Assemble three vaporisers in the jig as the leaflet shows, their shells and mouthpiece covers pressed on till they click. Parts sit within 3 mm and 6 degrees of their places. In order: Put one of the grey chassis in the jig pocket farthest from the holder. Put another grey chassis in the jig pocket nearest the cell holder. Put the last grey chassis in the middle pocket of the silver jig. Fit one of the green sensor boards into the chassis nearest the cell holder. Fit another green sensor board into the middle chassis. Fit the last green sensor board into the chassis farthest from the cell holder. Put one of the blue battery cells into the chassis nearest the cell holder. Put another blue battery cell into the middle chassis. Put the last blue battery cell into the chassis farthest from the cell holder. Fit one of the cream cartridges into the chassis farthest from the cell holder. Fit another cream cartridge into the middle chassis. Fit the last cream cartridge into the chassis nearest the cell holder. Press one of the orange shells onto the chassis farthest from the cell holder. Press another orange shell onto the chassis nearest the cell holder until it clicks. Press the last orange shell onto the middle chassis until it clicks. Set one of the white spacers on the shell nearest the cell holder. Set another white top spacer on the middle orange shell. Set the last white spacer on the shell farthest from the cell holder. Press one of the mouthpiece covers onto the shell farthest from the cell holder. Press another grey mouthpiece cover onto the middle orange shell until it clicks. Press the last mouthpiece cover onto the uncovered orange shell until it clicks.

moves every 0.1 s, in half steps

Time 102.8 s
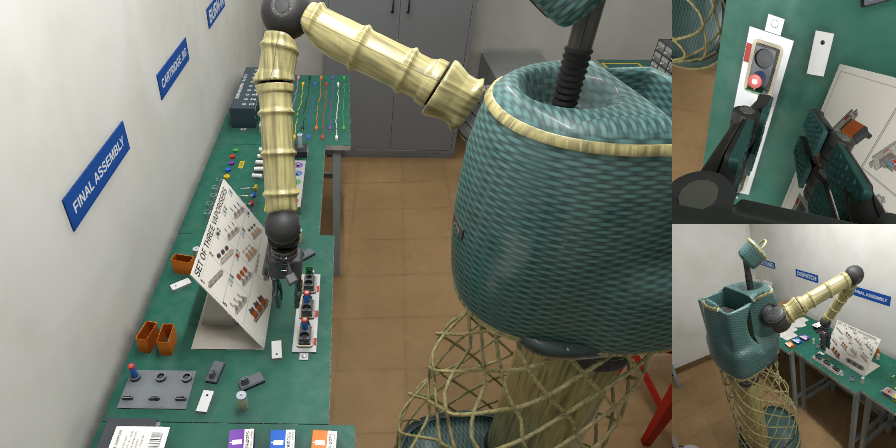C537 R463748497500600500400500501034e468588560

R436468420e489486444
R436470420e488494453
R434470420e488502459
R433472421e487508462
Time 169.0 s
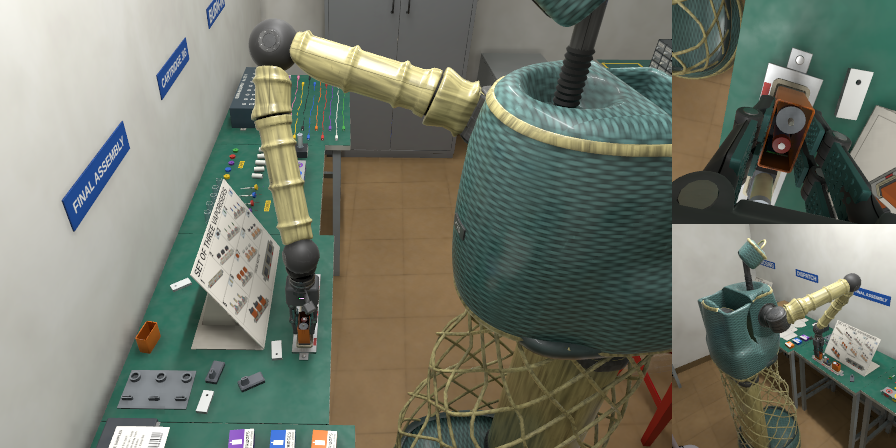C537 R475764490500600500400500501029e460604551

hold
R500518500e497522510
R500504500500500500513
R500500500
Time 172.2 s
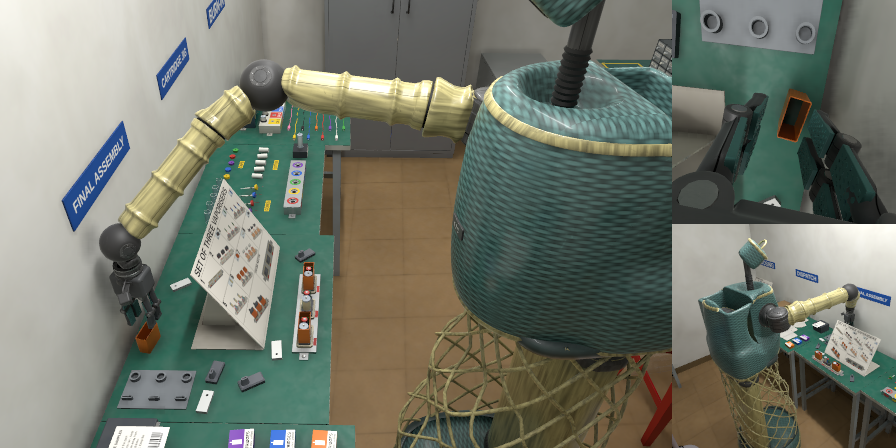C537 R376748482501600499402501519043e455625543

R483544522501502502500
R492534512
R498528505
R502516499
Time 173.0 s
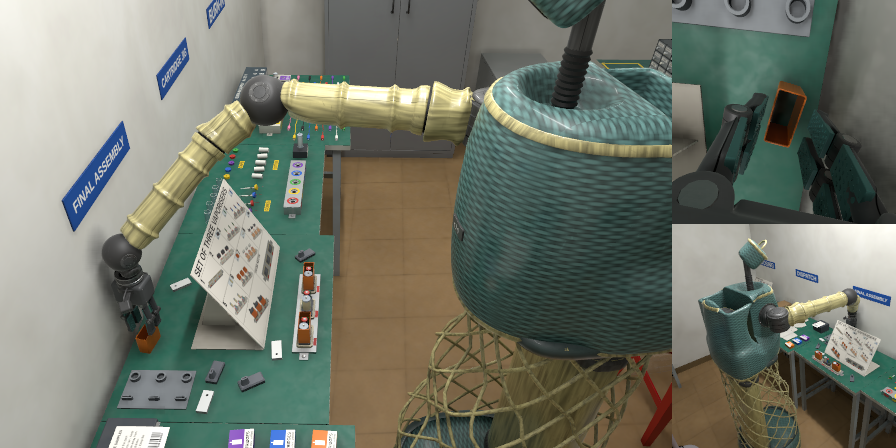C537 R373759486500600500402500520043e454632541

R500516500
R502534499
R502542499
R501540497
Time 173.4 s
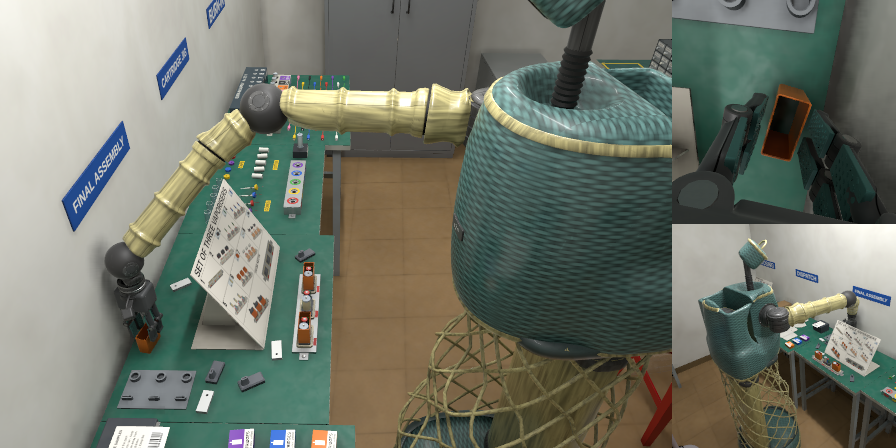C537 R373766486500600500402500520043e454637540

R499526498
R500514500
hold
hold
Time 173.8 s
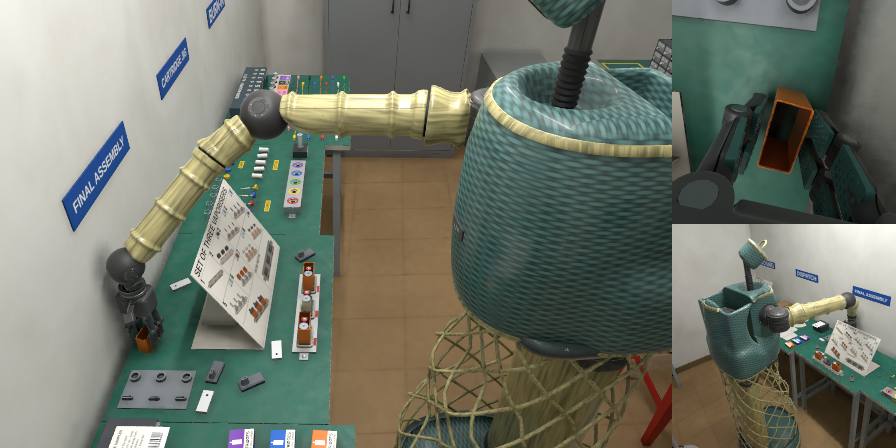C537 R373769486500600500402500520043e454640538

R500498500500500500475
hold
hold
hold
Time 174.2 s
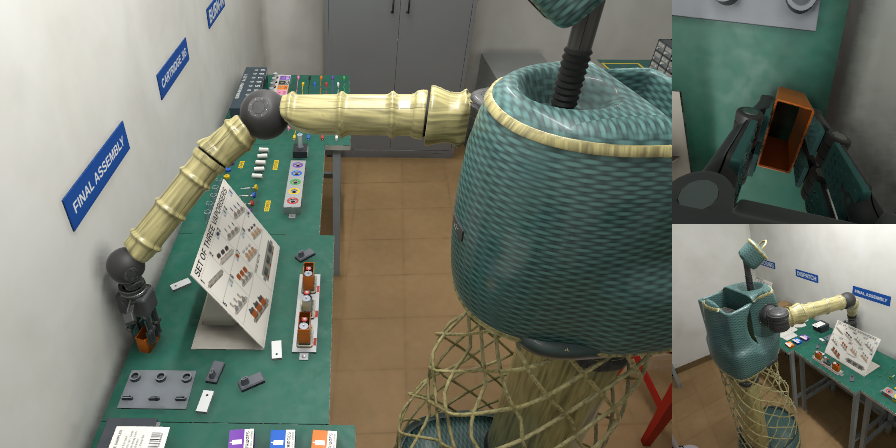C537 R373769486500600500402500520029e454640538

R502496499
R507476495
R513454489500498500500e502464516
R525436477
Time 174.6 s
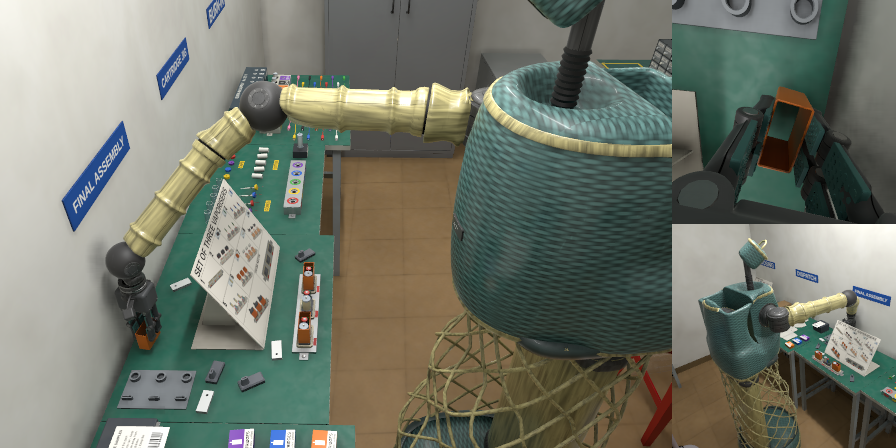C537 R375762485500600500402500520029e454635540

R541428467500496500500
R555422459
R565422453501496497500
R571428451501494497500e510428505
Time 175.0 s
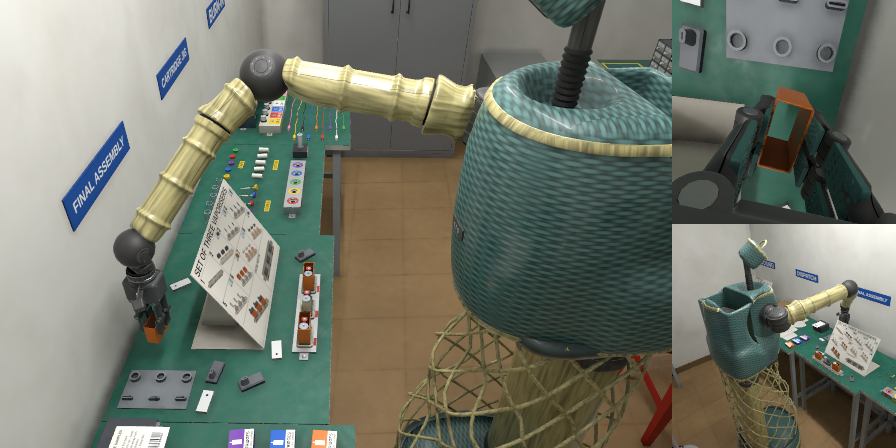C537 R387746476499600500401499517029e456618542

R577434450
R584442452499496498500
R590448456499496498500
R598456466501496497500e517438500
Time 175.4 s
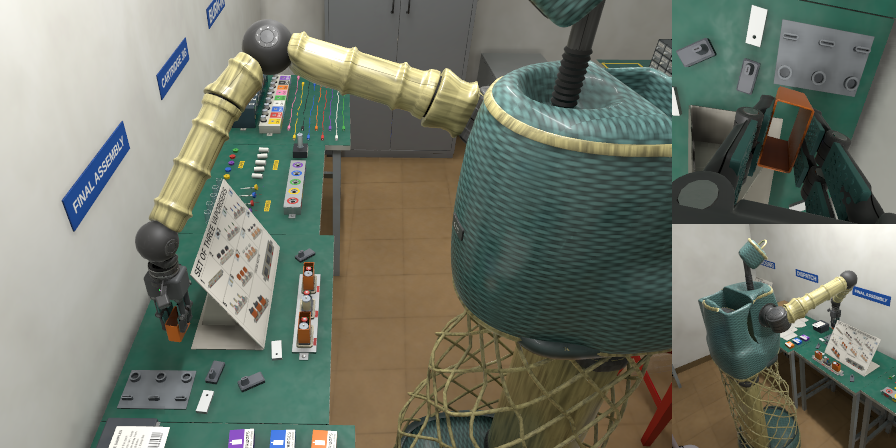C537 R403735467499600500401499514029e459602542

R603464477502496499500e519442503
R607478495499494498500e520446512
R608488513e521452520
R606500534499496498500e522460528
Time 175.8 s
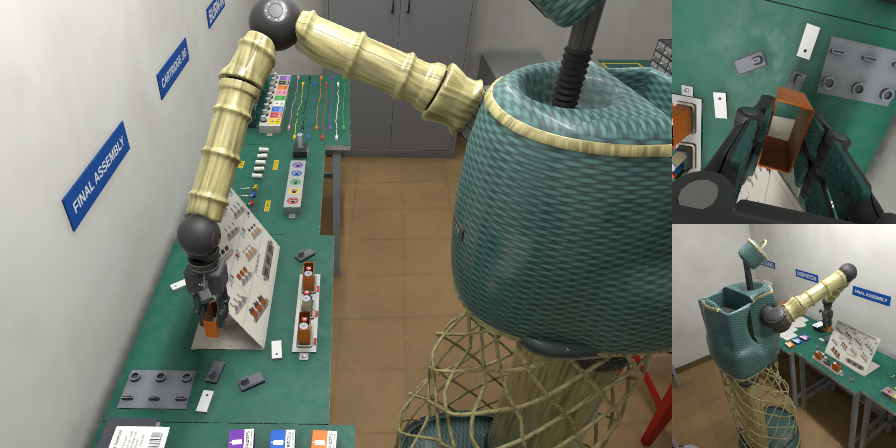C537 R428729466499600499401499510029e463589544

R600508551502496499500e521466532
R591516563501496497500
R585520570501496497500
R579524576499496498500e519482542
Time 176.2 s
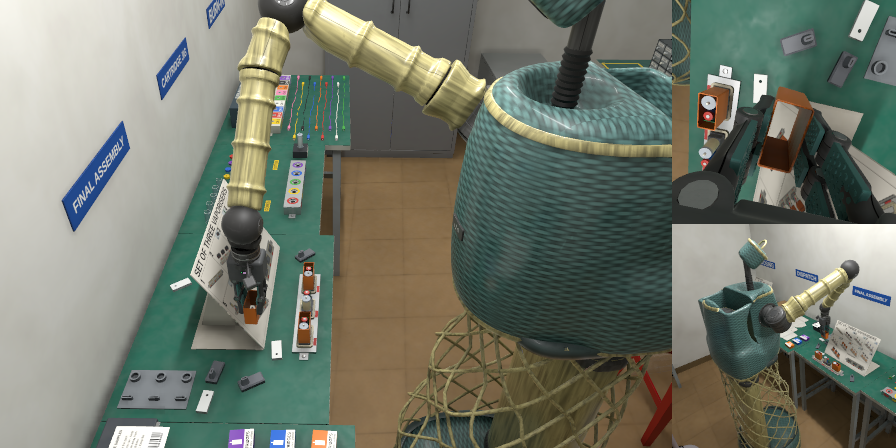C537 R448733480499600500400499507029e468582551

R574526580500496500500e518490547
R571526584502496499500e518496547
R569528583502496499500e516500547
R563530578502496499500e514506548
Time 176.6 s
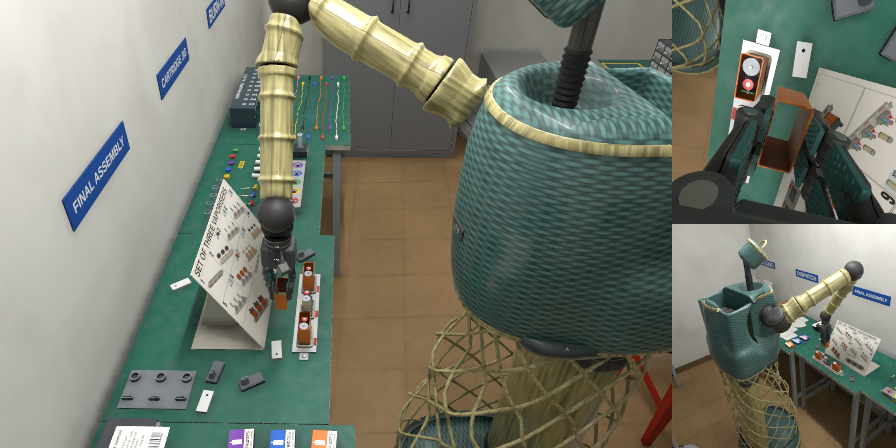C537 R463739498499600499400499504029e472581562

R555530575502496499500
R548528567501496497500
R542526557
R531526546502498499500
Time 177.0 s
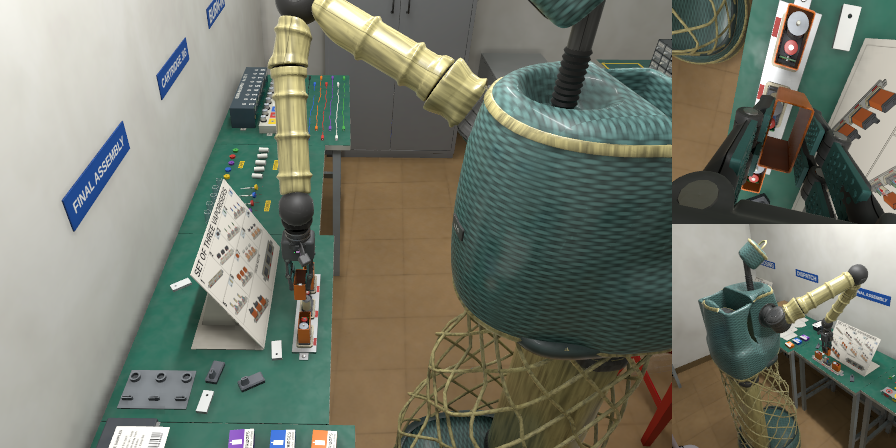C537 R473745512500600500400500502029e475583572

R524526534
R513524516e498528522
R504522505e494526513
R500514500e494514502
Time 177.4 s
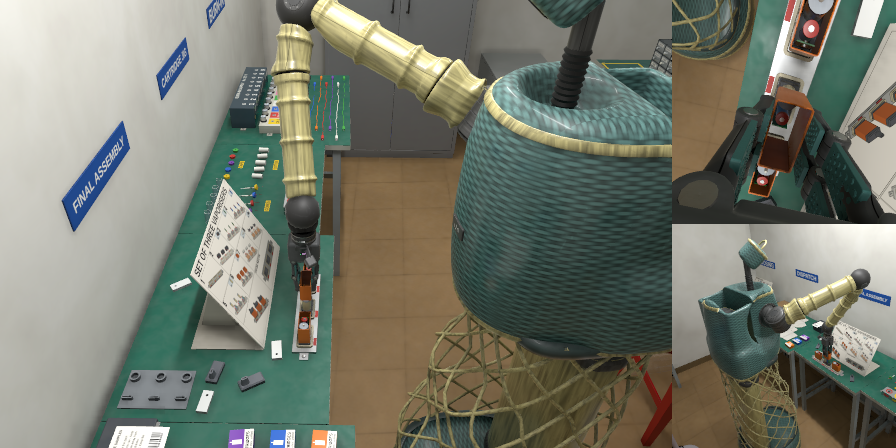C537 R476750515500600500400500501029e475589576

R499504498e498504501
Re501500502
hold
hold
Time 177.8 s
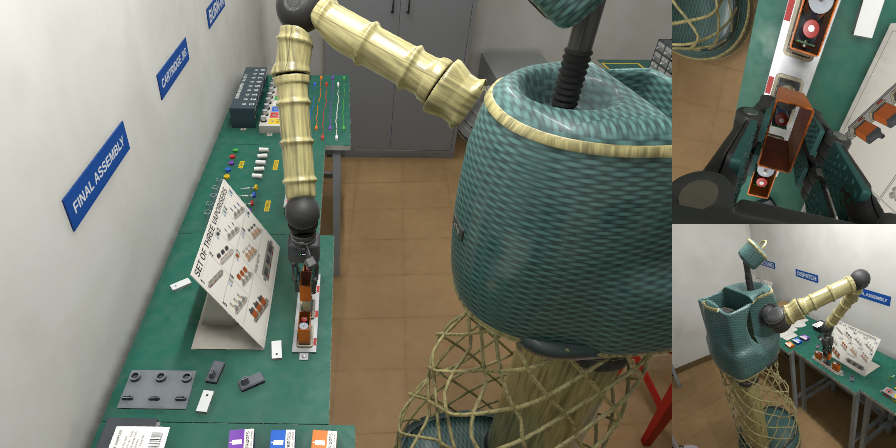C537 R476750515500600500400500501029e475590576

R501504497
R501510497
R501516497
R502520499
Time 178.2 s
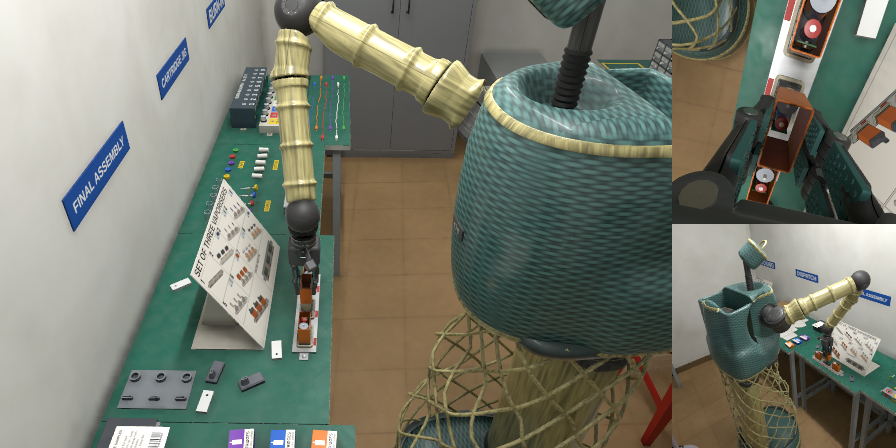C537 R476753515500600500400500501029e474592576

R500524500
R500524500
R500524500
R502522499
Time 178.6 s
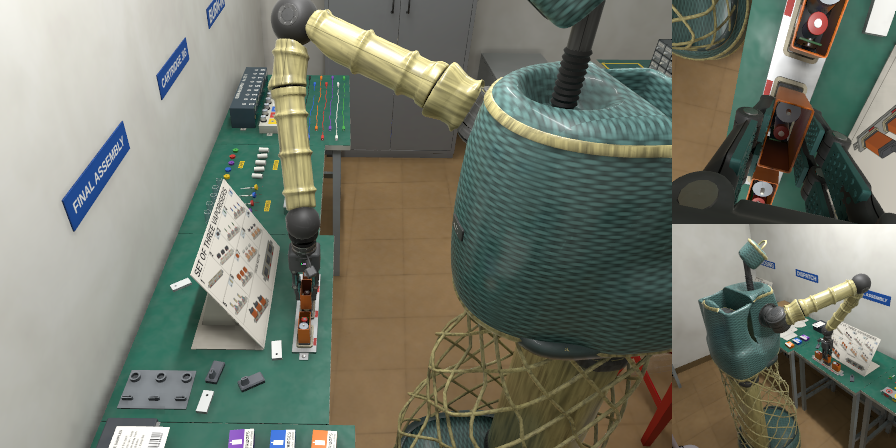C537 R476759515500600500400500501029e472597576

R502518499
R500512500
R500508500
R499506498
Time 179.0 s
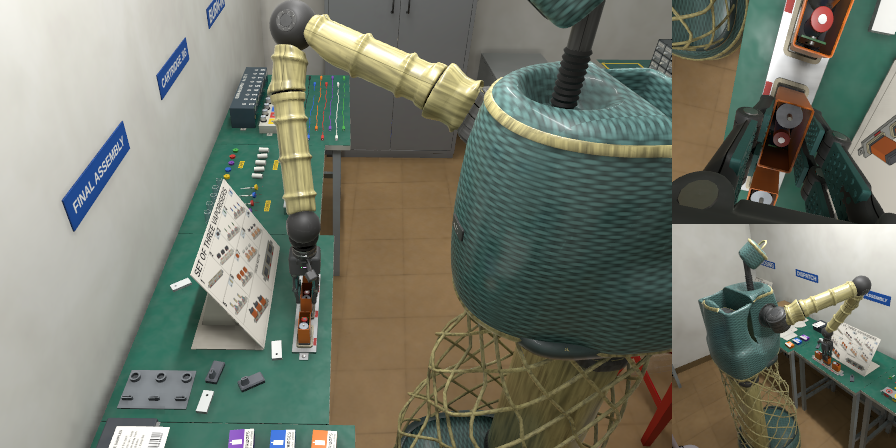C537 R476761515500600500400500501029e470600576

hold
hold
hold
R502506499
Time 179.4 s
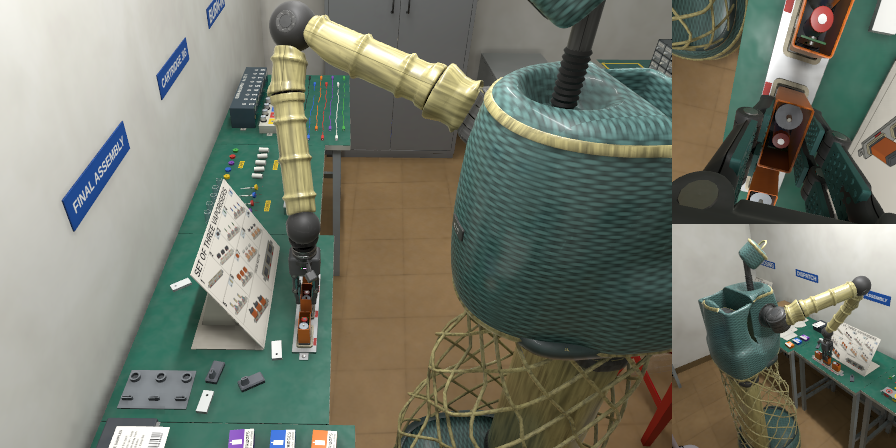C537 R476762515500600500400500501029e470601576

R502512499
R499514498
R499516498
R500516500
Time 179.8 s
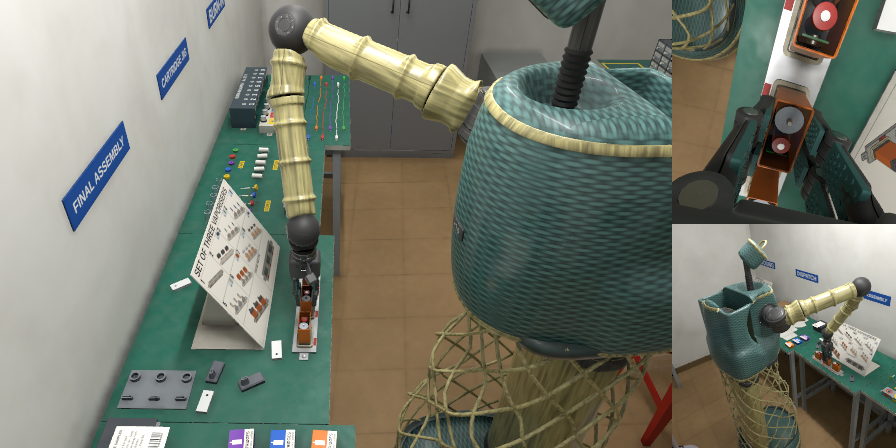C537 R476764515500600500400500501029e469602575

R502522499
R499528498
R499534498
hold
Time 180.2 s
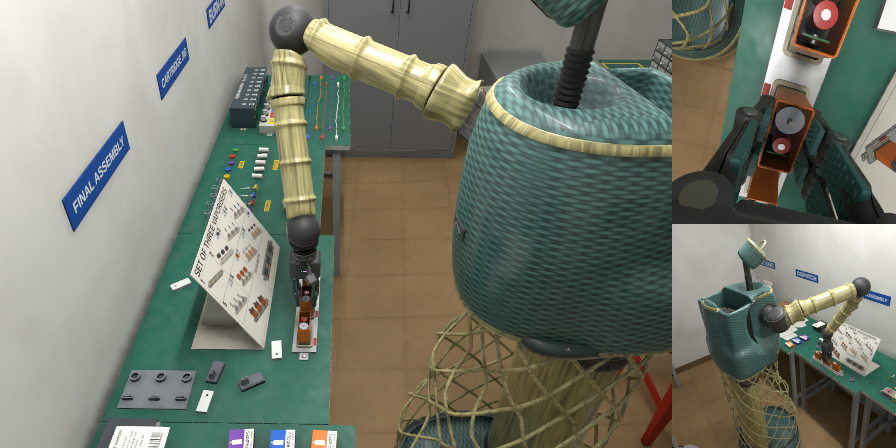C537 R476764515500600500400500501030e469603575

R502534499498500501500
hold
hold
R502516499
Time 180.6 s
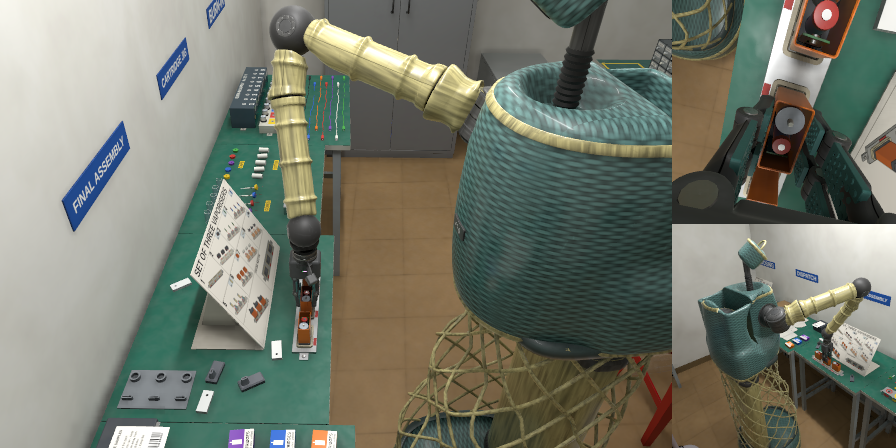C537 R476764515500600500400500501029e469603576

R501504497500500500513
R501500497
hold
hold
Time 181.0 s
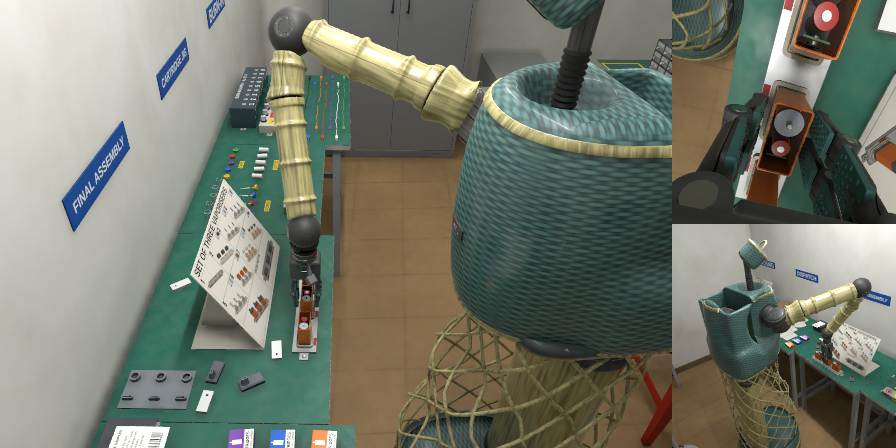C537 R476764515500600500400500501043e469604576

R500494500
R500478500
R499460496
R492446484500498500500
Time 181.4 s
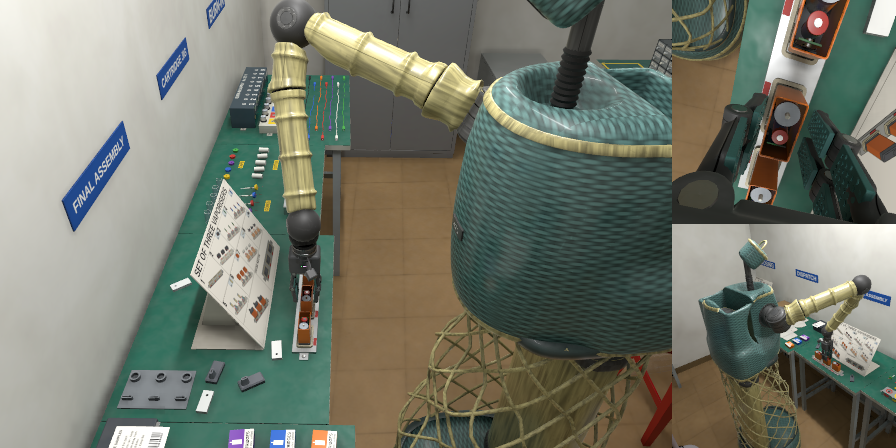C537 R475760515499600500400499501043e471599576

R480442465500496500492e503440464
R462456442500494500500e490454437
R449478425499492498500e478474421
R445502419501492497500e469500415
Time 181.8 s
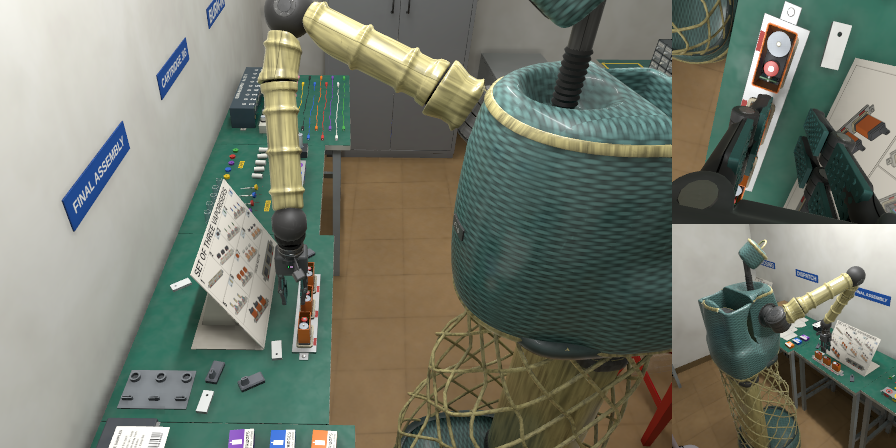C537 R468750503500600500400500497035e469589564

R446518418500492500500e467520421
R459532424500492500500e467536431
R473540431498494501500
R486546441498494501500
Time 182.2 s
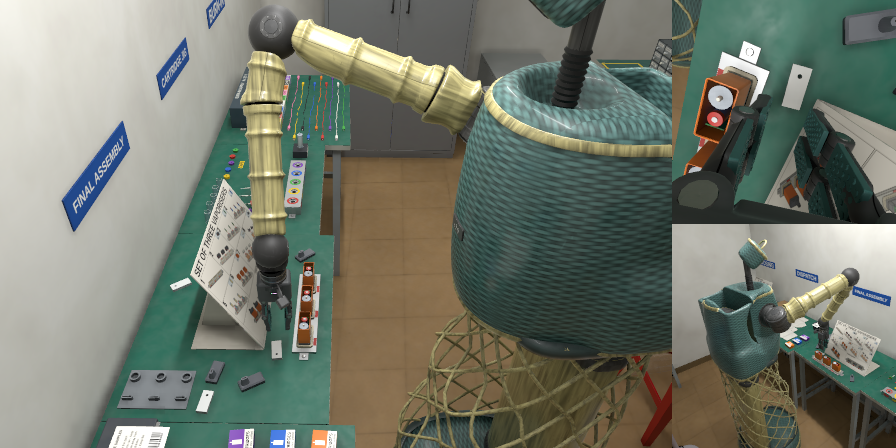C537 R458758485501600500400501491035e462595548

R493546454
R498544467499496503500
R501540480e487538477
R501532491e491532493
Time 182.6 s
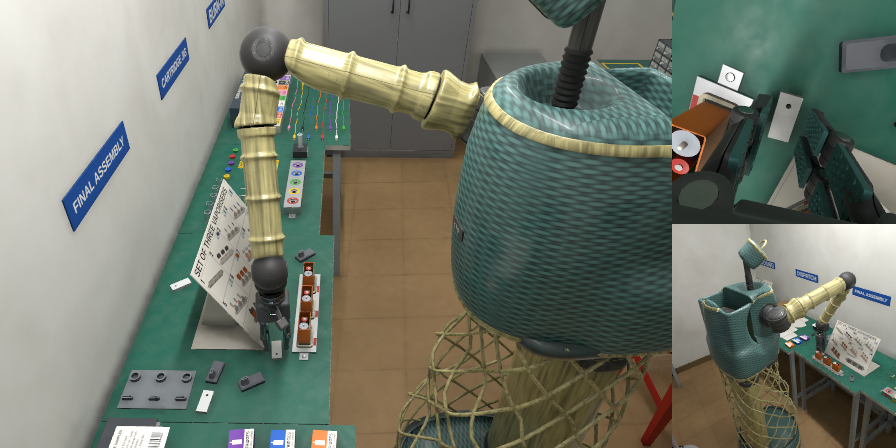C537 R458766479500600500401500488035e458604539

R499524498500500500500
R500514500
hold
hold
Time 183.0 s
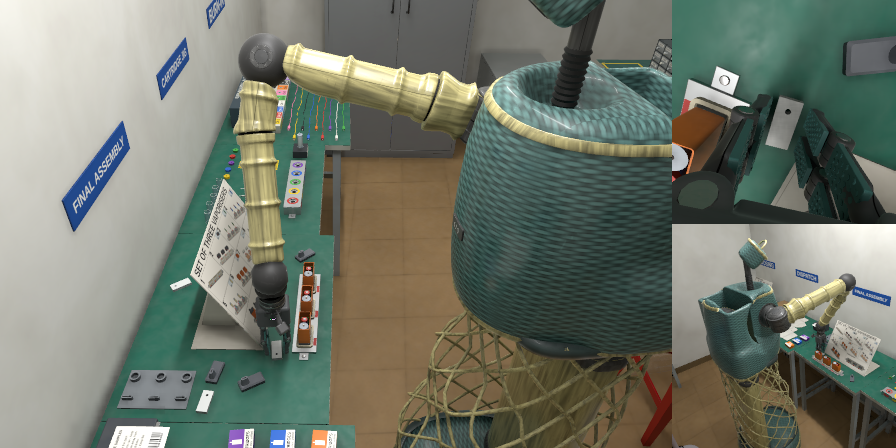C537 R458770478500600500401500488035e457608538

hold
R501514502
R500528500
R501524497
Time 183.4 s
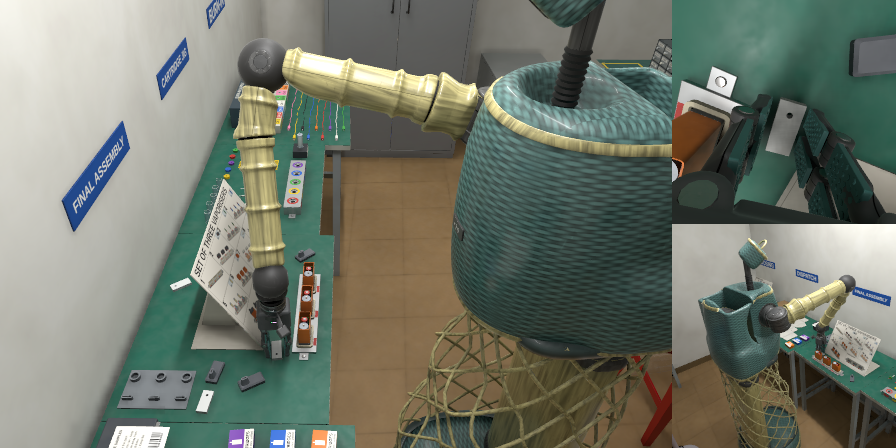C537 R458773479500600500401500488035e456610537

R499512498
hold
hold
R500500500500500500485
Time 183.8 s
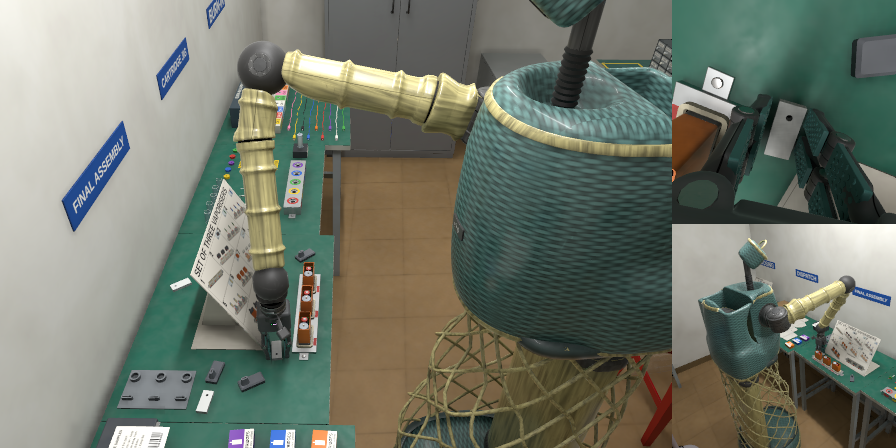C537 R458774479500600500401500488034e456611536

hold
hold
hold
R502496499
R503476501500502500492
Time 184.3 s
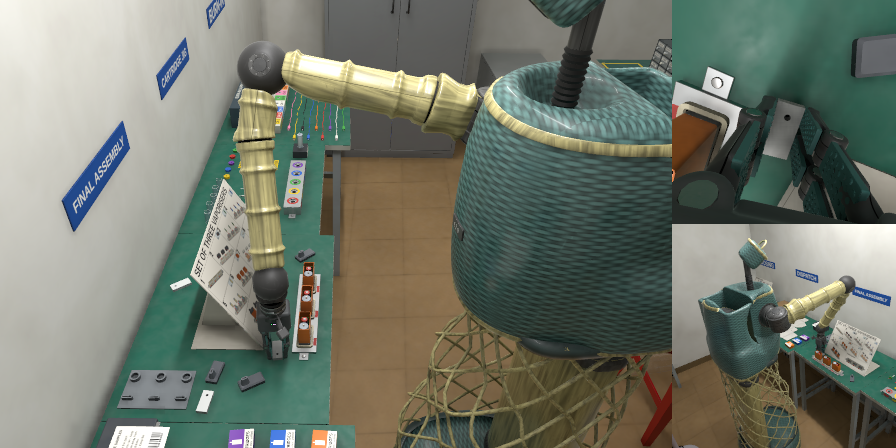C537 R458774479500600500401500488026e456611536

R505452502500504500500e511460522
R514428508500506500500e518442529
R523416515500508500500e524428534
R532414522500510500500e529424536
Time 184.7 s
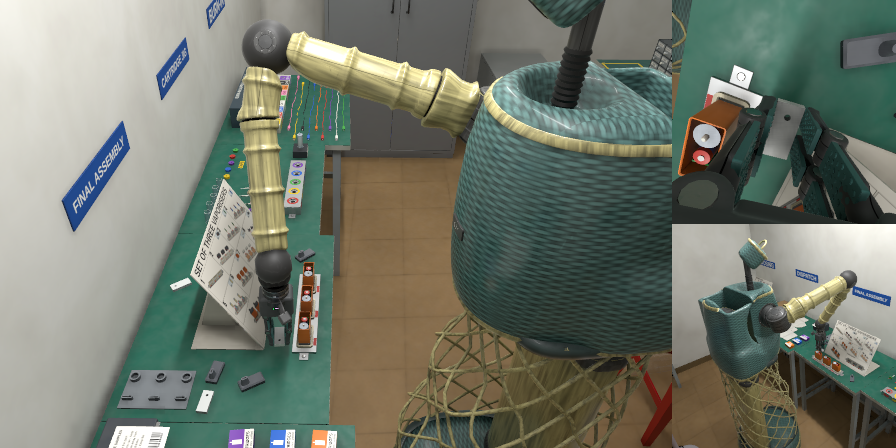C537 R461760480499600499400499493025e460599542

R543420526501510497500e531432540
R552446529501508497500e525454537
R555474532502508499500e516480535
R546506525e502508523
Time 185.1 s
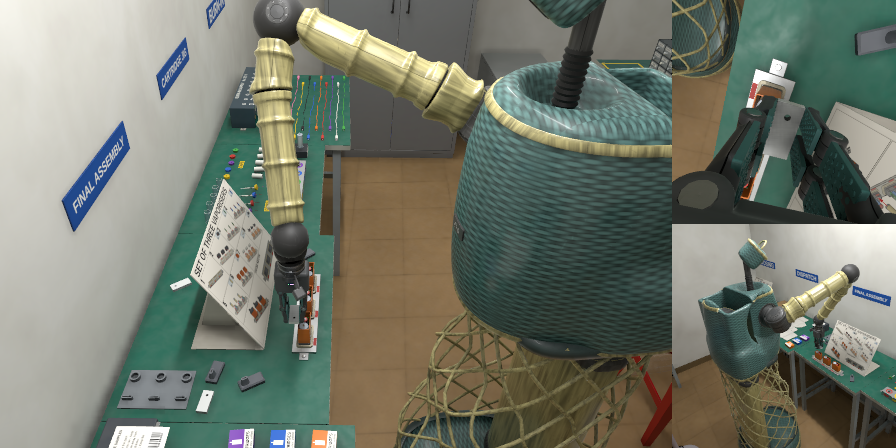C537 R471748486499600500400499499025e465589551

R532524515500502500500e494524511
R516530509499502498500
R505524502
R502514499
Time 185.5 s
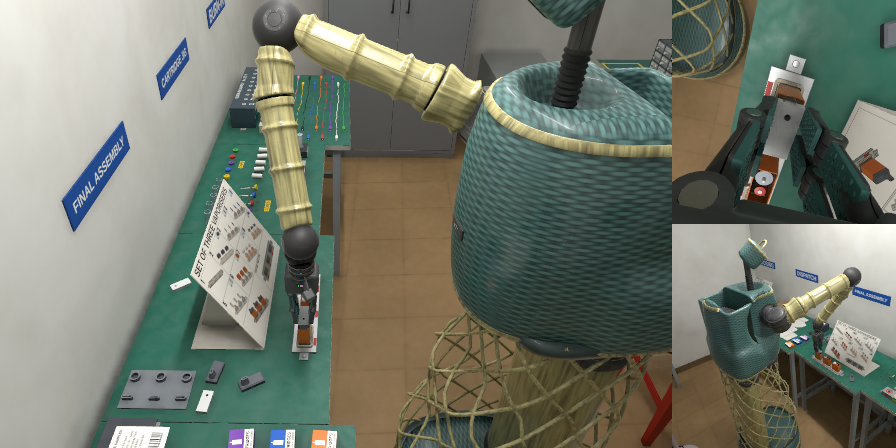C537 R475753489500600500400500501025e464594552

hold
hold
hold
R498500501
R498504501
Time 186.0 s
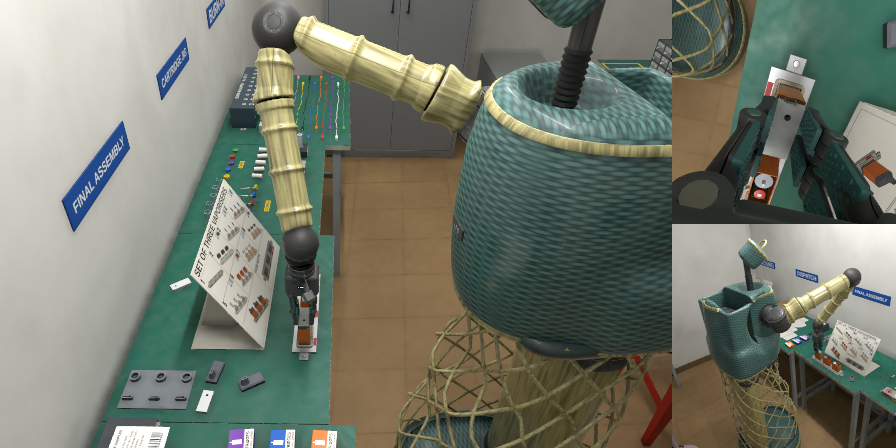C537 R475754489500600499400500501025e463595552

R498506501
R499508498
R499508498
R500510500
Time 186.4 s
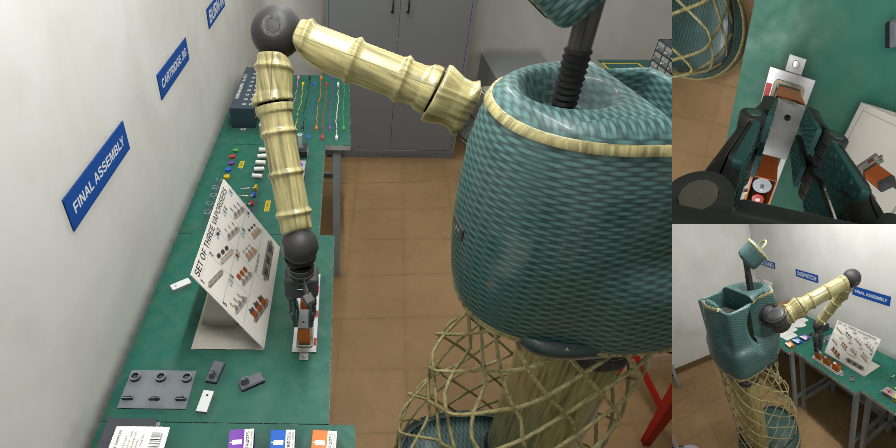C537 R475756489500600500400500501025e463596552

R502510499
R502510499
hold
R500504500
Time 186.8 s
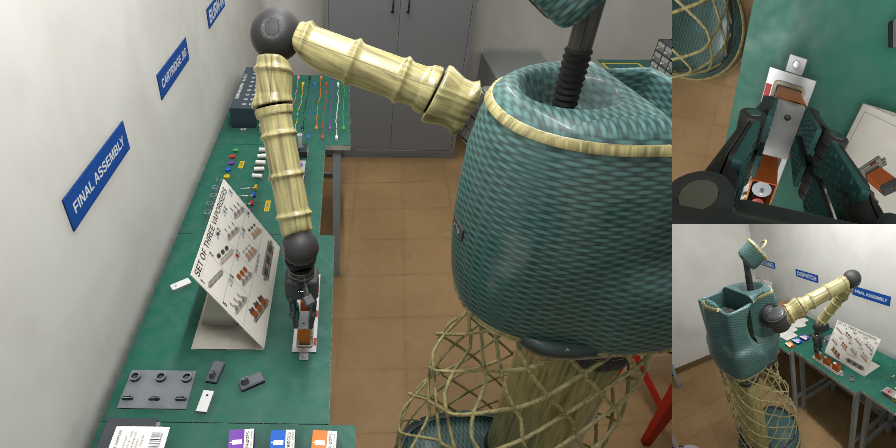C537 R475757489500600499400500501025e462598551

hold
hold
hold
hold
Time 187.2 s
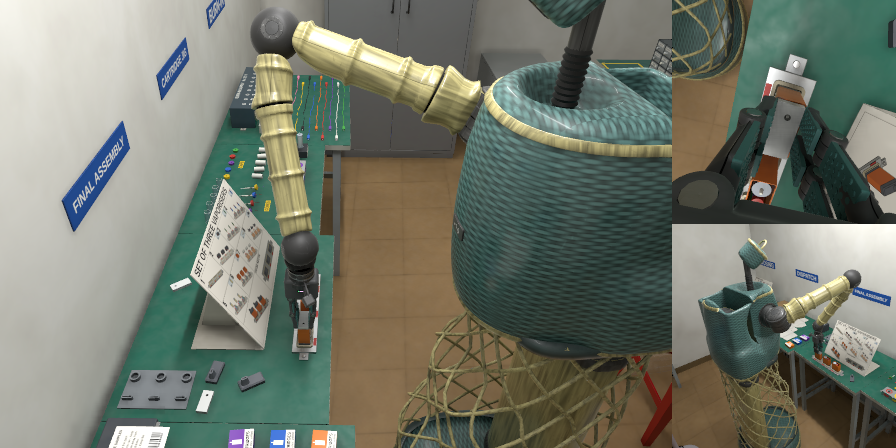C537 R475757489500600499400500501025e462598551

hold
R500500500
hold
hold
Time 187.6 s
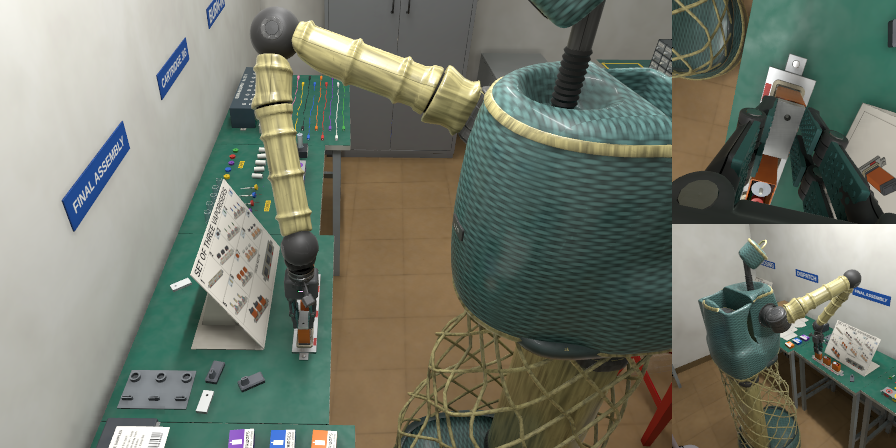C537 R475757489500600499400500501025e462597551

hold
R500500500500500500512
hold
hold
